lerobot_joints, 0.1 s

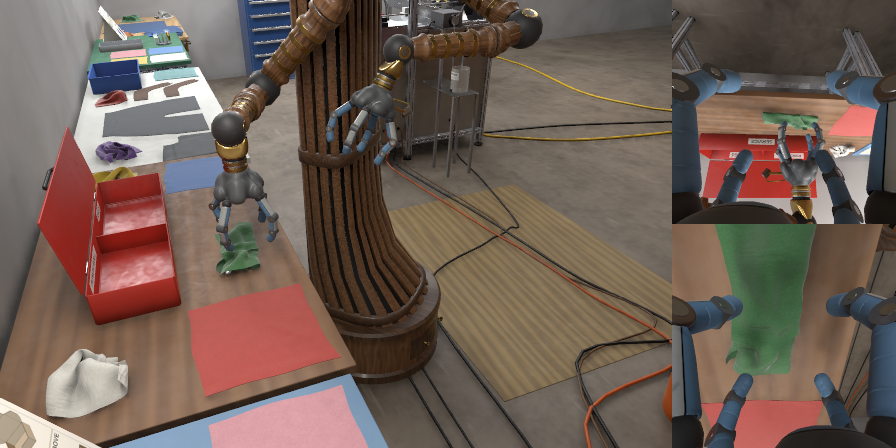R joints -3 -45 77 113 45 -97 -64, -49 -675 922, 1 2 -100, 100 6 1, 126, tips 0 -73 179, 74 0 179, 0 73 179, -74 0 179. L joints -19 68 -99 112 63 -62 -39, 122 -370 1070, -29 -38 -88, 94 6 -33, 129, tips 0 75 179, 74 0 179, 0 -74 179, -74 0 179. Torso joints 532. Base. Camera 715 -1546 1599, -42 75 -51, 88 47 -3
{"right_j1.pos": -3.5, "right_j2.pos": -45.1, "right_j3.pos": 76.5, "right_j4.pos": 112.6, "right_j5.pos": 45.0, "right_j6.pos": -97.2, "right_j7.pos": -64.3, "right_grip.pos": 65, "right_thumb_x.pos": 0.0, "right_thumb_y.pos": -72.9, "right_thumb_z.pos": 178.8, "right_index_x.pos": 73.9, "right_index_y.pos": -0.1, "right_index_z.pos": 179.0, "right_middle_x.pos": -0.2, "right_middle_y.pos": 72.9, "right_middle_z.pos": 178.9, "right_ring_x.pos": -73.6, "right_ring_y.pos": -0.3, "right_ring_z.pos": 178.8, "left_j1.pos": -19.0, "left_j2.pos": 67.7, "left_j3.pos": -99.1, "left_j4.pos": 112.3, "left_j5.pos": 62.9, "left_j6.pos": -62.3, "left_j7.pos": -39.0, "left_grip.pos": 66, "left_thumb_x.pos": 0.0, "left_thumb_y.pos": 74.8, "left_thumb_z.pos": 178.8, "left_index_x.pos": 74.3, "left_index_y.pos": -0.1, "left_index_z.pos": 179.1, "left_middle_x.pos": -0.1, "left_middle_y.pos": -74.2, "left_middle_z.pos": 179.1, "left_ring_x.pos": -74.2, "left_ring_y.pos": 0.1, "left_ring_z.pos": 178.9, "t1.pos": 531.7, "forward.pos": 0.0, "left.pos": 0.0, "turn_left.pos": 0.0}

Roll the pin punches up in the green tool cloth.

{"right_j1.pos": -3.1, "right_j2.pos": -45.8, "right_j3.pos": 77.2, "right_j4.pos": 111.7, "right_j5.pos": 47.0, "right_j6.pos": -97.4, "right_j7.pos": -66.1, "right_grip.pos": 60, "right_thumb_x.pos": 0.0, "right_thumb_y.pos": -67.9, "right_thumb_z.pos": 178.8, "right_index_x.pos": 68.9, "right_index_y.pos": -0.1, "right_index_z.pos": 179.0, "right_middle_x.pos": -0.2, "right_middle_y.pos": 67.9, "right_middle_z.pos": 178.9, "right_ring_x.pos": -68.6, "right_ring_y.pos": -0.3, "right_ring_z.pos": 178.7, "left_j1.pos": -19.0, "left_j2.pos": 67.7, "left_j3.pos": -99.1, "left_j4.pos": 112.3, "left_j5.pos": 62.9, "left_j6.pos": -62.3, "left_j7.pos": -39.0, "left_grip.pos": 67, "left_thumb_x.pos": 0.0, "left_thumb_y.pos": 75.0, "left_thumb_z.pos": 178.8, "left_index_x.pos": 74.6, "left_index_y.pos": -0.1, "left_index_z.pos": 179.1, "left_middle_x.pos": -0.1, "left_middle_y.pos": -73.7, "left_middle_z.pos": 179.1, "left_ring_x.pos": -73.7, "left_ring_y.pos": 0.1, "left_ring_z.pos": 178.9, "t1.pos": 531.7, "forward.pos": 0.0, "left.pos": 0.0, "turn_left.pos": 0.0}
